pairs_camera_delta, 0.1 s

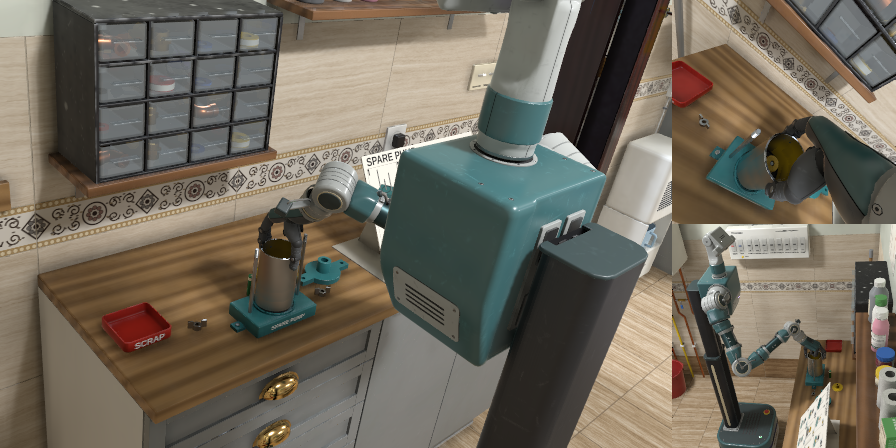R -111 60 1389, -15 87 48, -67 -45 60, 72, tips 15 6 124, 24 92 125, 6 93 125, -10 40 58, -21 40 53. Base. Camera 1721, 15 -87 -47

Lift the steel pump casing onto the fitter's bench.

position x=+6 y=-36 z=-20 rotation rx=+0.2 ry=-0.1 rz=+0.1 grip=-15 thumb thumb_x=+2 thumb_y=+38 thumb_z=-7 index index_x=-1 index_y=-19 index_z=+0 middle middle_x=+0 middle_y=-18 middle_z=-2 ring ring_x=+0 ring_y=+1 ring_z=-2 little little_x=+0 little_y=+1 little_z=-2 | base forward=+0 left=+0 turn_left=+0.0
